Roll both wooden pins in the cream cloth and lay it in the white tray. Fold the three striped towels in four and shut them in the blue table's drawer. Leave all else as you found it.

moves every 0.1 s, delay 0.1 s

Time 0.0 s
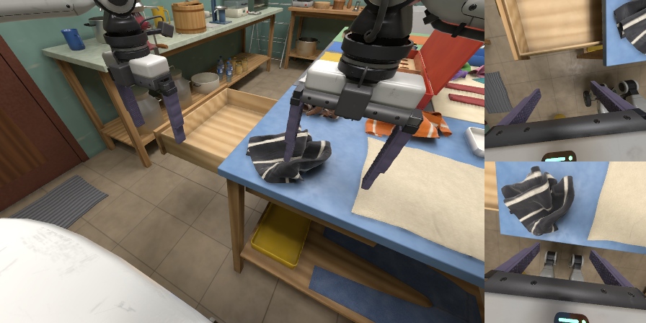C544 R539568313500600500587500451128e589512258 L450573351500600500588500452128e394508302 E529544

hold
E491499
E467497
E435493
E402490
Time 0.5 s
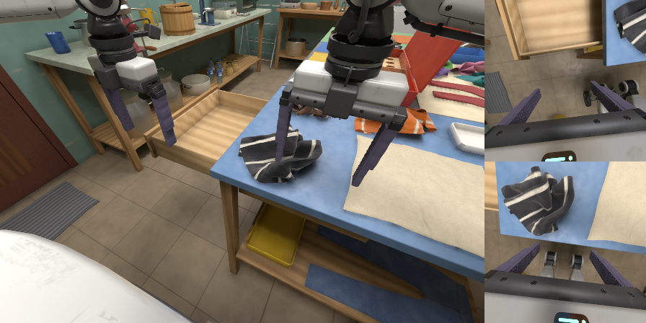C544 R533568316500600500591500458128e586512264 L441574347500600500591500459128e388508293 E525543

E379487
E368486
E372487
E390489
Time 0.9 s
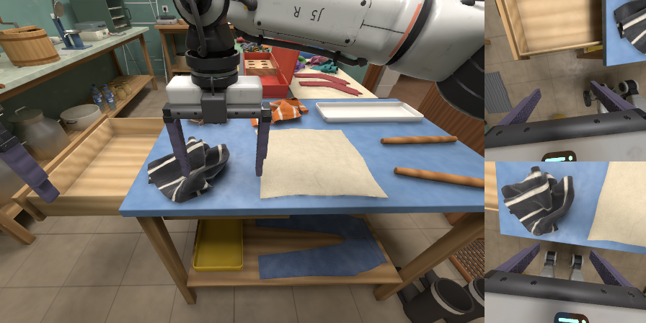C540 R479569318500600500599500516128e552513305 L385575293500600500599500516128e372510219 E491540

E421492
hold
hold
hold
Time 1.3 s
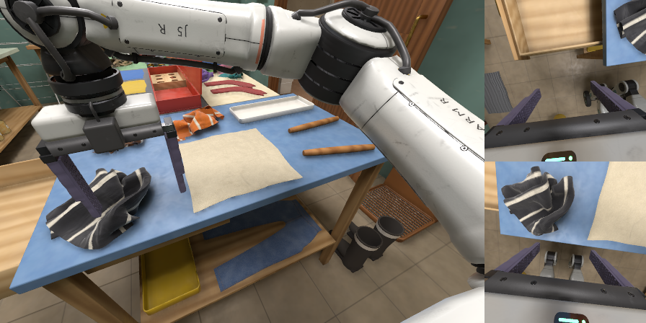C539 R456570308500600500591500541128e530514315 L372576259500600500591500542128e379510184 E475538

hold
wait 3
R500499500 L500499500
R500494500e500494500 L500494500e500494500
R500486500e500486500 L500486500e500486500
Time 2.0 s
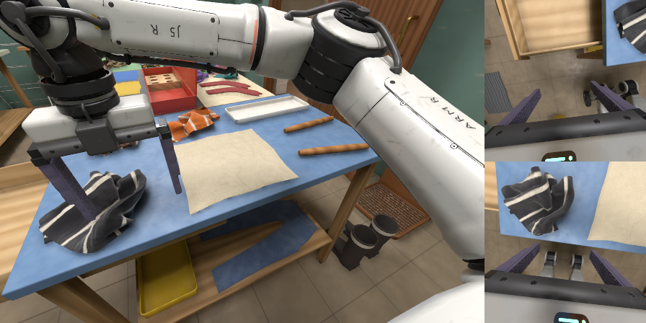C539 R455570308500600500591500542128e529514315 L372575258500600500591500542128e379510184 E475538

R500479500e500480500 L500479500e500480500
R500475500e500477499 L500475500e501477500
R500476500e500478499 L500476500e501478500
R500480500e500480500 L500480500e500481500
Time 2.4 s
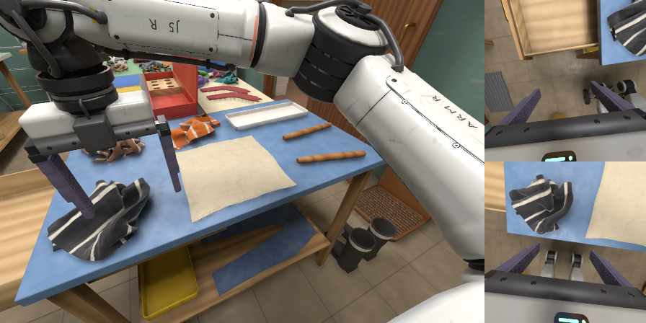C539 R455568308500600500591500542128e529513315 L372574259500600500591500542128e379510184 E475538

R500480500e500480500 L500481500e500481500
R500481500e500481500 L500482500e500481500
R500481500e500482500 L500481500e500481500
R500483500e500482500 L500482500e500481500
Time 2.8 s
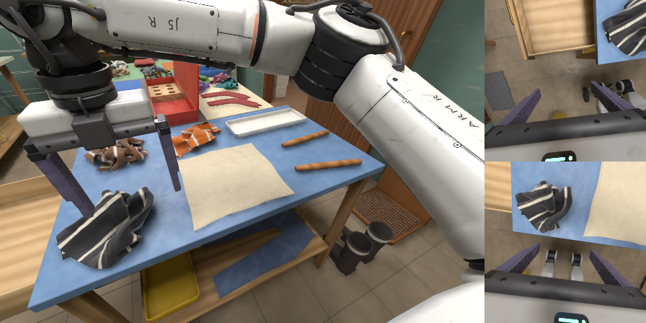C539 R455568308500600500591500542128e529514315 L372574259500600500591500542128e379511184 E475538

R500484500e500482501 L500484500e499482500
R500489500e501485502 L500489500e499485500
R500496500
L500500500
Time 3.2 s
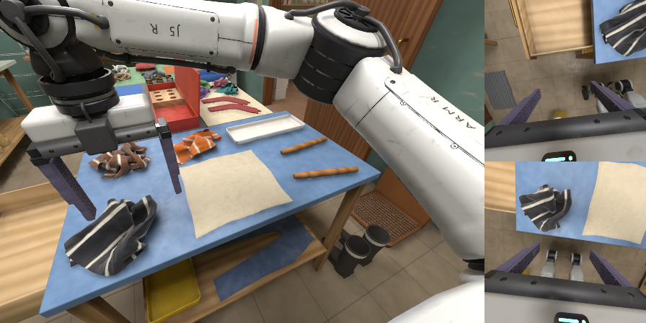C539 R455570308500600500591500542128e529514315 L372576259500600500591500542128e379511184 E475538

hold
hold
hold
B500500498
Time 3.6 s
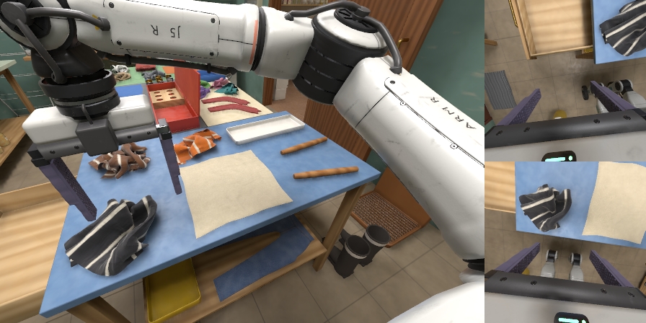C539 R455570308500600500591500542128e529514316 L372576258500600500591500542128e379510184 E475538

B500500491
B500500479
B500500465
R501500501 L501499501 B500500452
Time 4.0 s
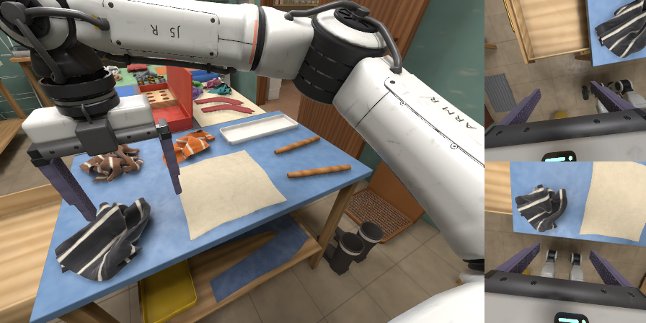C539 R455570308500600500591500542128e528514316 L372576259500600500591500542128e379510182 E475538

B500500443
L501500501 B500500436
R501500500 L500500501 B500500430
L500500501 B500500427
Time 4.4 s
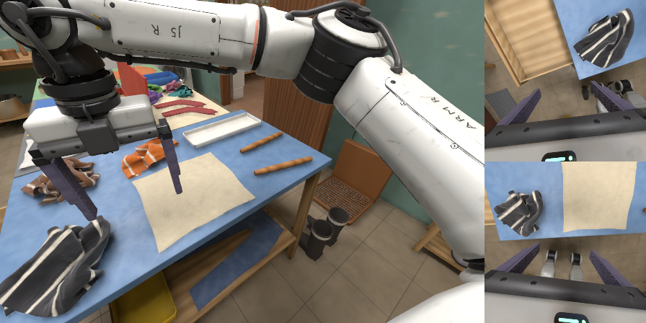C539 R456570308500600500591500542128e530514316 L372576259500600500591500542128e379510184 E475538

B500500428
B500500431
B500500436
B500500444
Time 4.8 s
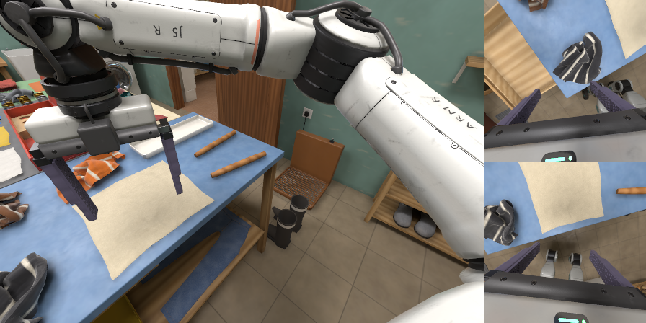C539 R456570308500600500591500542128e527514316 L372576259500600500591500542128e380510181 E475538

B500500454
L500500499 B500500465
R499500500 B500500478
L499500499
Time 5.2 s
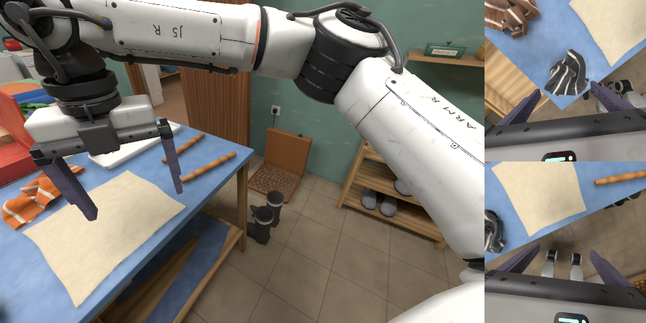C539 R456570308500600500591500542128e530514316 L372576259500600500591500542128e379510184 E475538

R499500499 L499500498 B508500500
B522500501
L499501502 B536500500
B547500500
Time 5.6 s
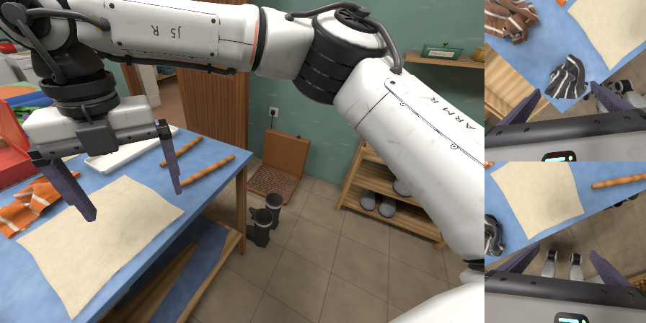C538 R455570308500600500591500542128e530514314 L372575259500600501591500542128e380511182 E475538

R499500501 B554500500
B557500500
B555500500
B549500500
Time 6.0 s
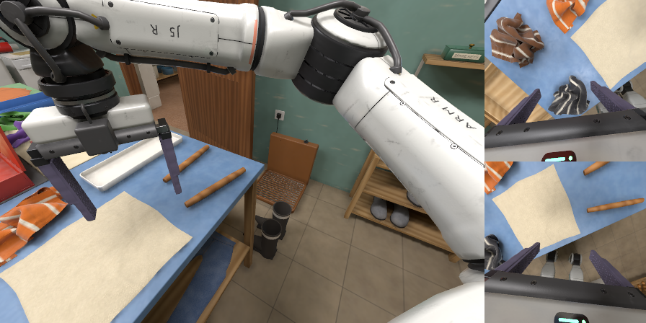C539 R455570308500600500591500542128e531514312 L372576258500600500591500542128e380510181 E475538

B538500500
B525500500
hold
B501500506
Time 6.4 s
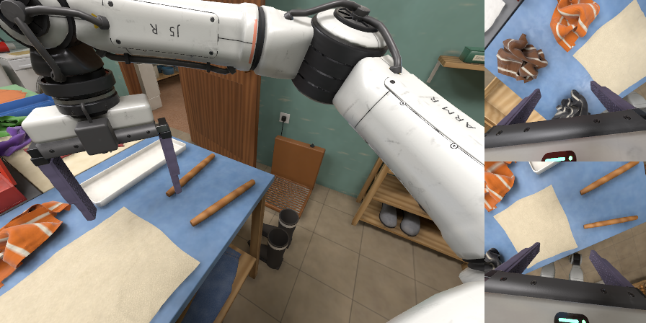C539 R455570308500600500591500542128e530514314 L372576258500600500591500542128e379510183 E475538

R501499498 B498500517
B499500531
L499501499 B500500544
R499500499 B501500555
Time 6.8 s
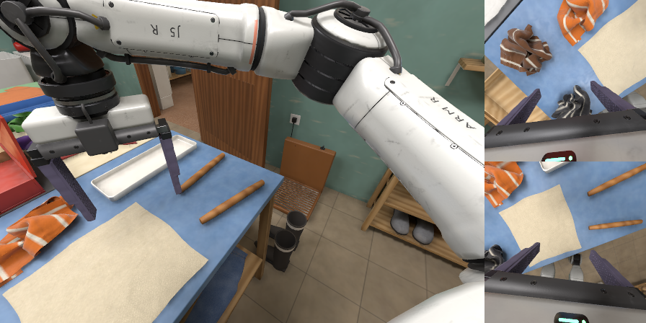C539 R455570308500600500591500542128e531514315 L372576258500600500591500542128e378510186 E475538

B501500563
B500500568
L500500499 B500500571
B500500572
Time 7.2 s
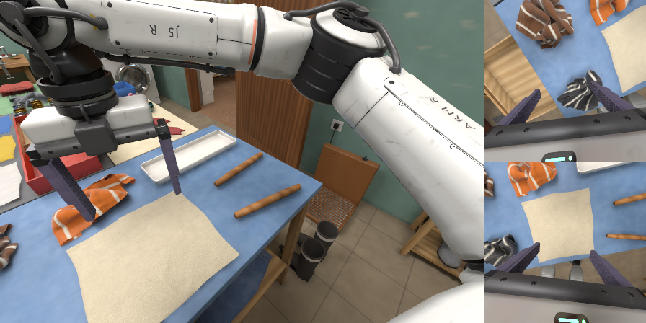C539 R455570308500600500591500542128e532514315 L372576258500600500591500542128e378511187 E475538

B500500571
B500500566
B500500558
B500500549
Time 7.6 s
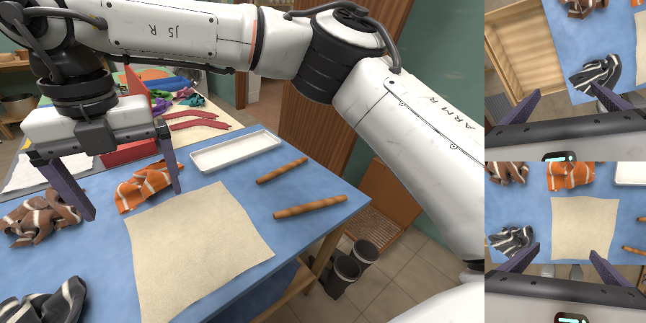C539 R455570308500600500591500542128e531514315 L372576258500600500591500542128e378511186 E475538

L500500501 B500500538
B500500526
B500500512
R501500501 L501500502
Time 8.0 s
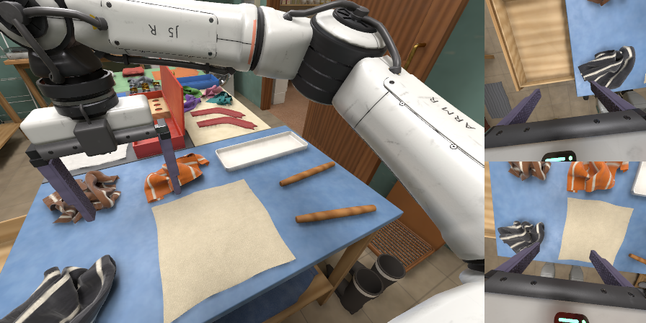C539 R455570308500600500591500542128e529514315 L372576258500600500591500542128e379511183 E475538

hold
hold
hold
hold
hold
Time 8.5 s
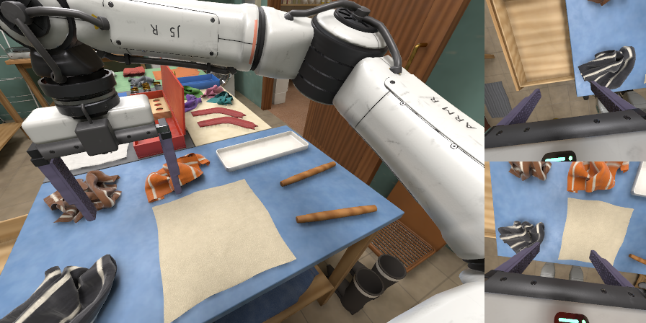C539 R455570308500600500591500542128e529514315 L372576259500600500591500542128e379510184 E475538

R499500498499500501500
R496501495497501503500
R494501492495501504500e504501502
R492501489494501505500e506499502
R490500485492502507500e508501503
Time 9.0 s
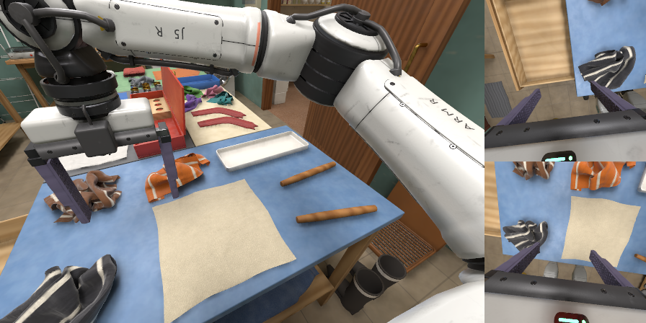C539 R454570306496600496591505541128e530515316 L372576259500600500591500542128e379510184 E475538

R488499482490503509500e510503505
R486497479488504510500e510503505
R485494476486505511500e512504506
R484491474484506512500e514505506
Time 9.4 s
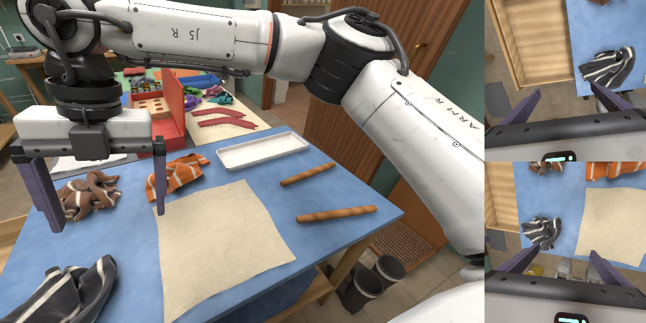C539 R448569297481596479591525533128e535516318 L372576259500600500591500542128e379510184 E475538

R482485474482508513500e516505506
R482480474480509513500e516505506
R482475474478510514500e518507507
R481469477476512514500e520508507
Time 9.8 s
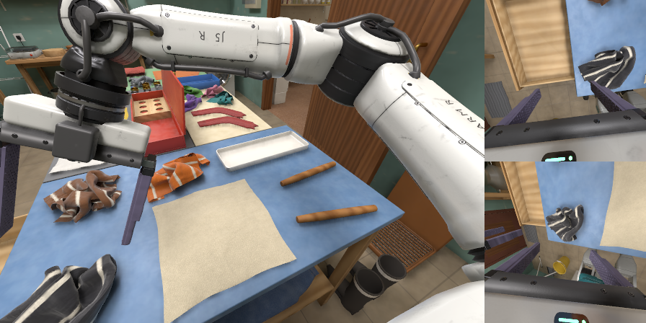C539 R440562285459581458586550511128e543518321 L372576259500600500591500542128e379510184 E475538

R482463482474514513500e520508506
R483458488473516513500e521507505
R485455496471517513500e523509505
R487453505469519512500e523509504
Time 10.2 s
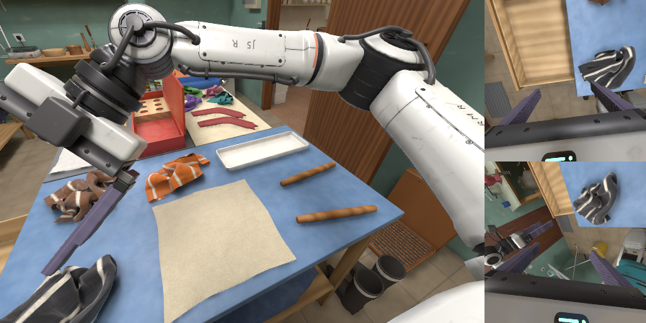C539 R432545278434550444572562470128e552521323 L372576259500600500591500542128e379510184 E475538

R489453516468521511500e524509503
R493454527468522509500e525512503
R497459538467523508500e525512502
R502466548466524507500e526509500
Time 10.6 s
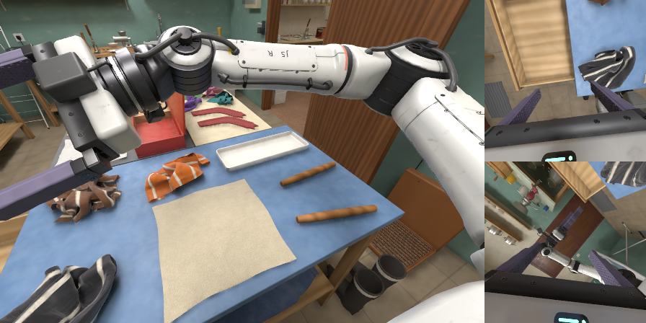C539 R428527285414516452549548428128e561524324 L372576259500600500591500542128e379510184 E475538

R507477556465526505500
R513488563465527504500
R520501567465528502500
R528514568466529500500e526509495
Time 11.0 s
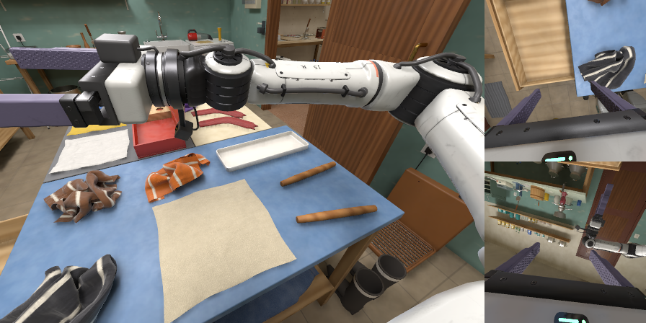C539 R432516313401491494506496400128e576528323 L372576259500600500591500542128e379510184 E475538

R535526566467529498500e527513495
R542538561468529496500
R549545554471529495500
R555547548474529493500e524506491
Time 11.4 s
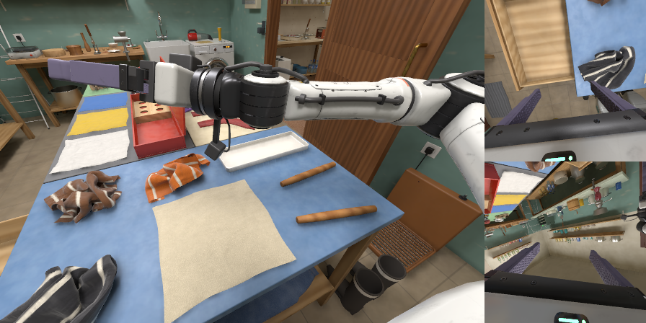C539 R447527338406501535469454417128e584532321 L372576259500600500591500542128e379510184 E475538

R563546545476530492500e521508491
R574547545476532492500e523506489
R587551546472535492500e525505487
R595555540469535494500e528507483
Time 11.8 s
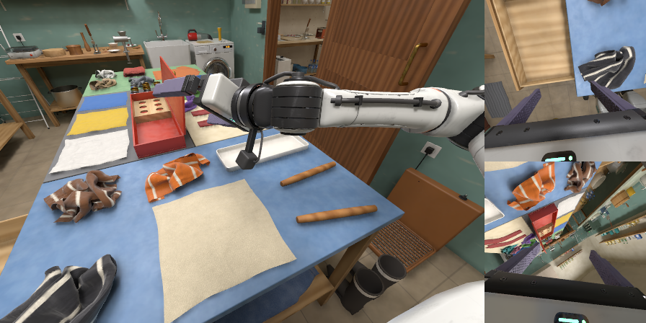C539 R480551361437535570431434471128e599536315 L372576259500600500591500542128e379510184 E475538

R595555526468534496500e527507482
R590552511468533498500
R583546497470530499500
R575540486471527499500
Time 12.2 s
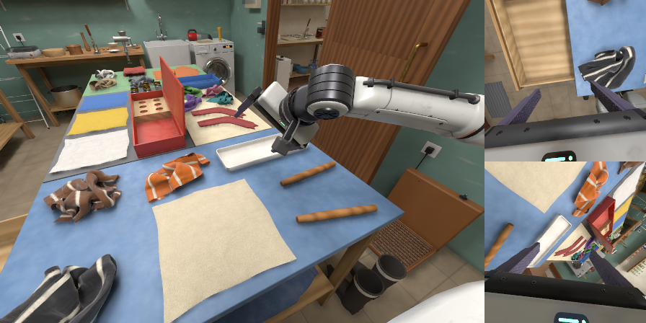C539 R521575369475572565431440540128e611538306 L372575259500600500591500542128e379510184 E475538

R566532479473525500500
R558526474476523500500
R550521470478521500500
R543515469480518500500
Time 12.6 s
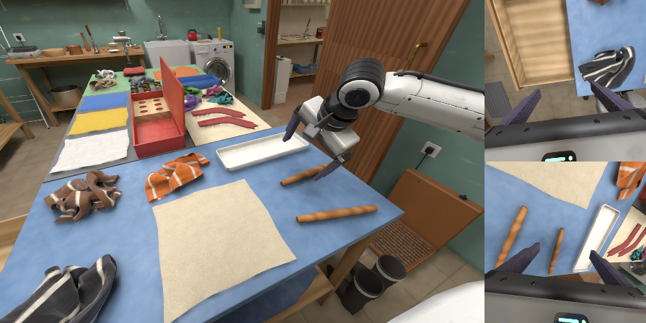C539 R546588360493591541450461578128e617539299 L372575259500600500591500542128e379510184 E475538

R536510470482515500500
R530507472484513500500
R525504475486511500500
R520502479489508500500
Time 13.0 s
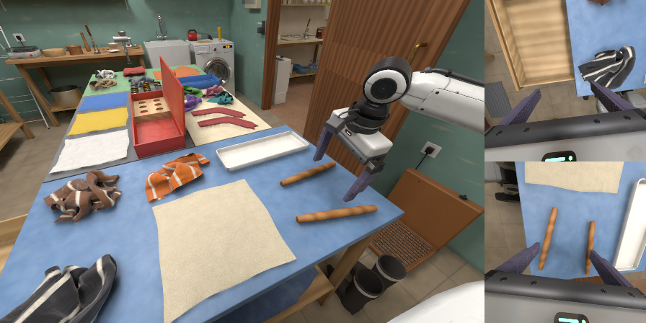C539 R564593345499599512474488596128e623540291 L372575259500600500591500542128e379510184 E475538

R515501483492506500500
R510500488494505499500
R506500493496503499500
hold
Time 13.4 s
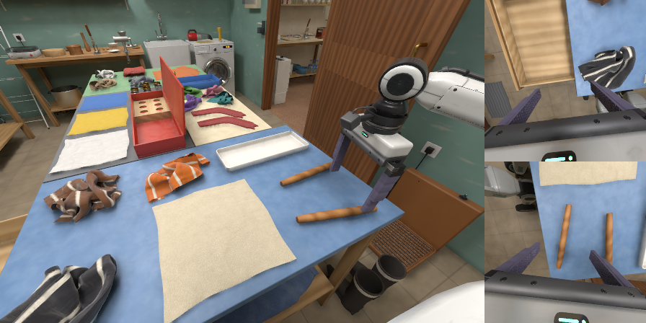C539 R570593338500600501483499598128e625540288 L372575259500600500591500542128e379510184 E475538

hold
hold
R499507500500500500484
R499515500500500500468
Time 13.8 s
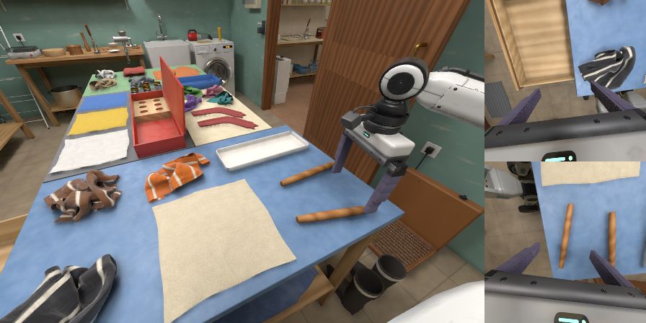C539 R570594338500600500483500599128e625540288 L372575259500600500591500542128e379510184 E475538

R499522500
R499526499500500500460
R498528500500500500471
R498529500500500501476
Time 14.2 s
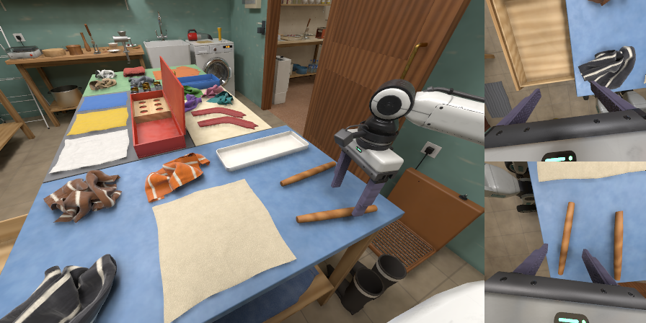C539 R570604338500600500483500599081e625540288 L372575259500600500591500542128e379510184 E475538

R498528500
R498526500500500500484
R499521500
R499515500
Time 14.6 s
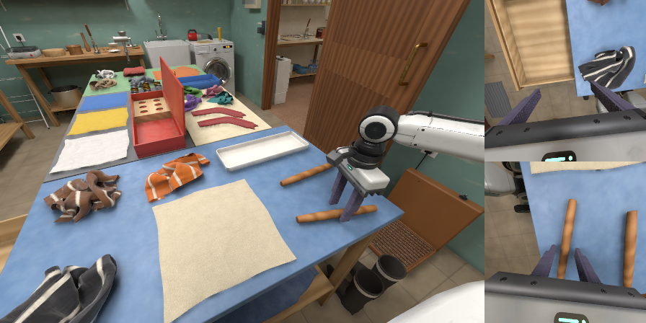C539 R569617338500600499483501599048e625542289 L372575259500600500591500542128e379510184 E475538

R500508500
R500503500
hold
hold
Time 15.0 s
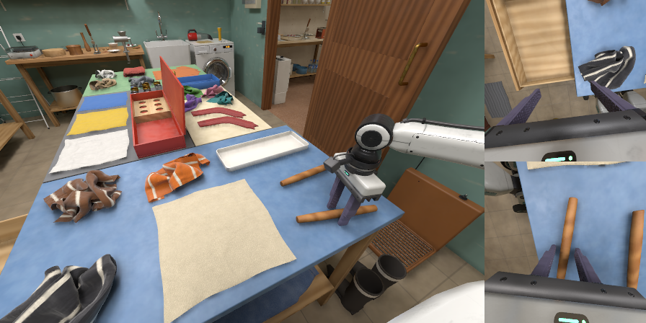C539 R569619338500600500483500599048e625542289 L372575259500600500591500542128e379510184 E475538

R500499500500500500460
R500499500500500500460
R500500500500500500460
hold
R500500500500500500466
hold
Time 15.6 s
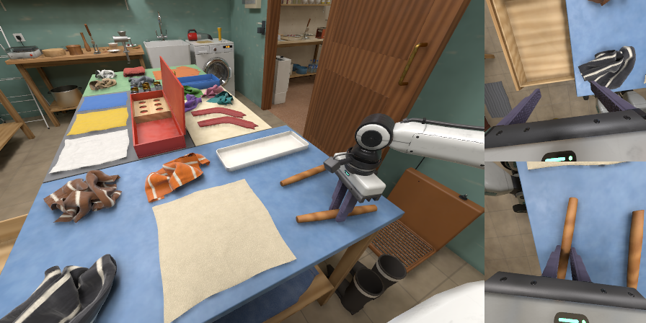C539 R569619338500600500483500599023e625542289 L372575259500600500591500542128e379510184 E475538

hold
hold
R497495500
R494489499
R492485499500499500500
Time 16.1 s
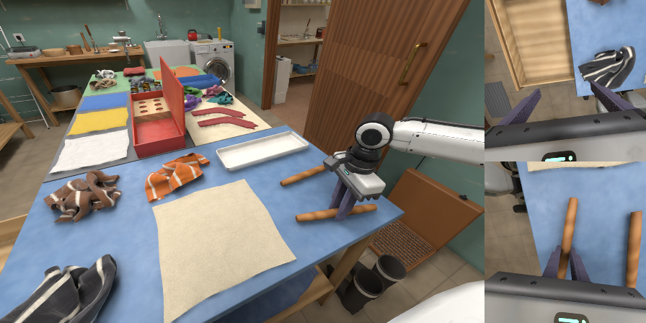C539 R568617338500600500483500599023e624542289 L372575259500600500591500542128e379510184 E475538

R490484499500498500500
R488486498500498500500
R486490497500498500500
R482495497500498500500
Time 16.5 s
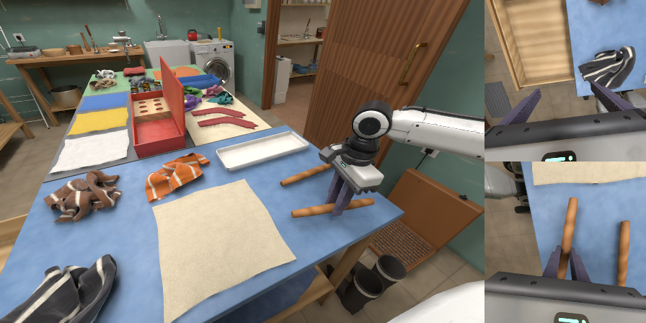C539 R563611337500600500480500598023e623542292 L372575259500600500591500542128e379510184 E475538

R477498496500498500500
R470500494500497500500
R463501492500496501500
R457500491500496501500
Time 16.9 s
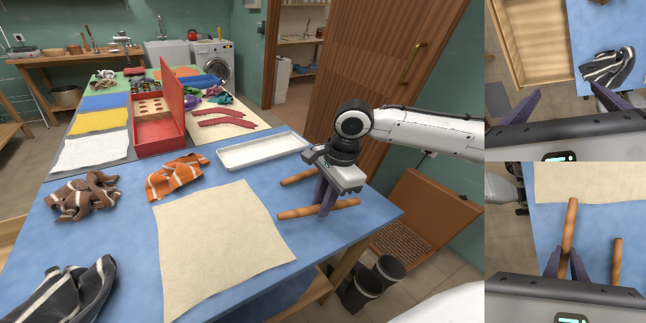C539 R549611334500600500476500597023e616544300 L372575259500600500591500542128e379510184 E475538

R453500491500495500500
R450500490500494500500e463504531
R448500489500495501500e460502529
R448500488500495501500e459502526
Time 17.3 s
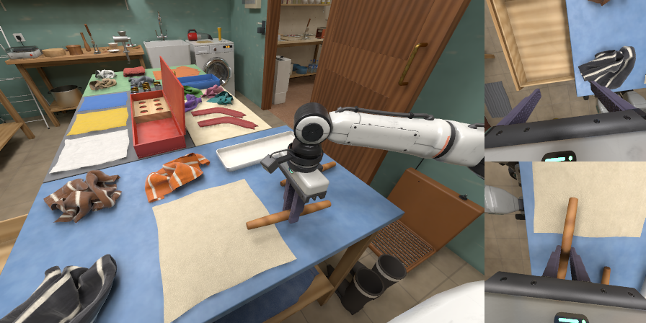C539 R527611330500600500468500595023e601546313 L372576259500600500591500542128e379510184 E475538

R449501489500495501500
R451501489500495501500
R454501490500496500500
R459500491500497500500
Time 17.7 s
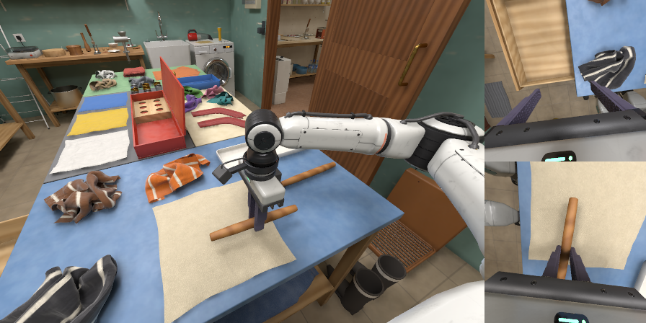C539 R506612325500600500461500592023e580548323 L372576259500600500591500542128e379510184 E475538

R464500492500497501500
R472501494500497501500
R480502496
R486503497
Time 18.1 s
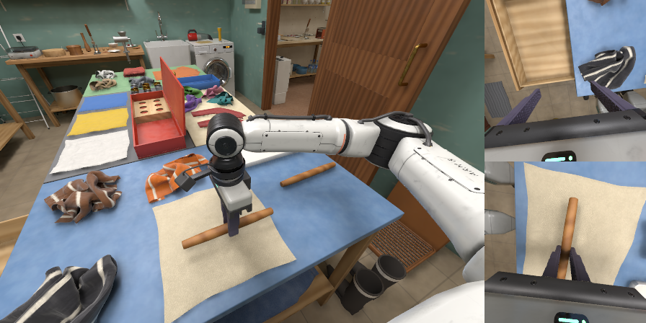C539 R494612322500600499458501591023e569549325 L372576259500600500591500542128e379510184 E475538

R490504497e490499501
R493506498
R494508499
R495510499
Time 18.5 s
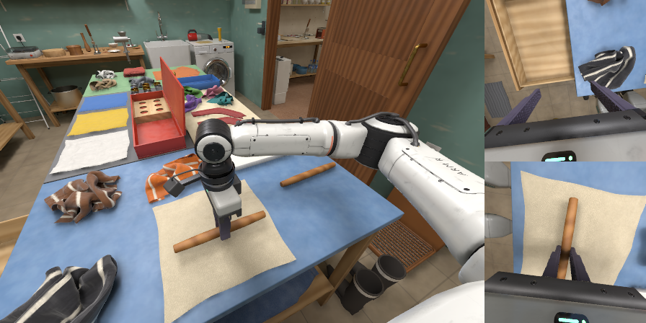C539 R489615321500600499458500591023e564550325 L372576259500600500591500542128e379510184 E475538

R496510499
R497508499
R497505499
R498503500
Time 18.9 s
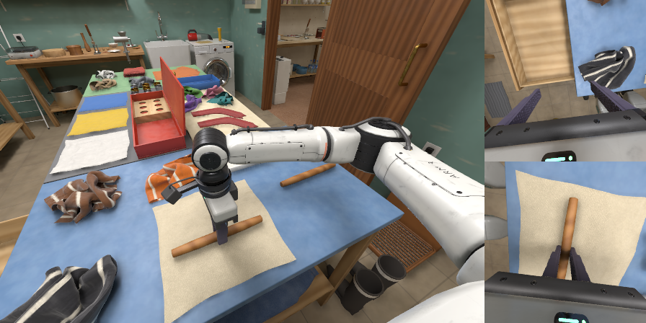C539 R487619321500600499458500591023e562552325 L372576259500600500591500542128e379510184 E475538

hold
hold
hold
R500499500501500500523
hold
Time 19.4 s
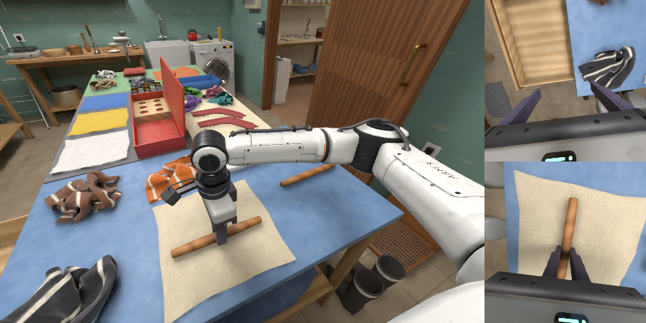C539 R487619321500600500458500591023e562552325 L372576259500600500591500542128e379510184 E475538

R500500500500500500500
hold
hold
hold
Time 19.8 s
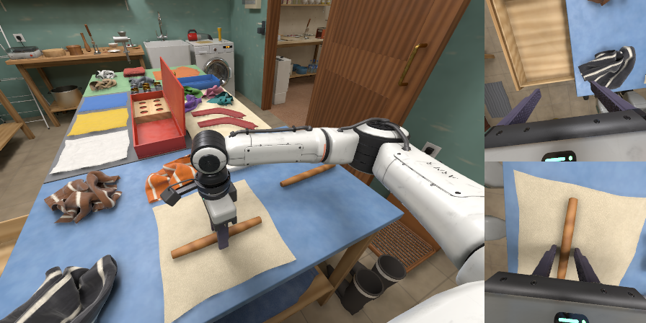C539 R487619321500600500458500591046e562552325 L372576259500600500591500542128e379510184 E475538

hold
hold
R502494501
R503487502500500500503
R504483503
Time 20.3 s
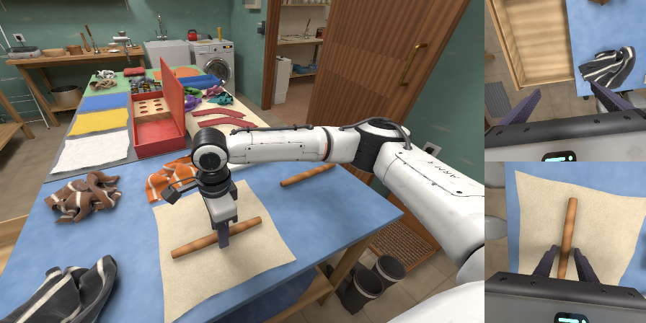C539 R488616321500600500458500591046e563551325 L372576259500600500591500542128e379510184 E475538

R505482503500500500504
R506485503
R507489504
R510494506
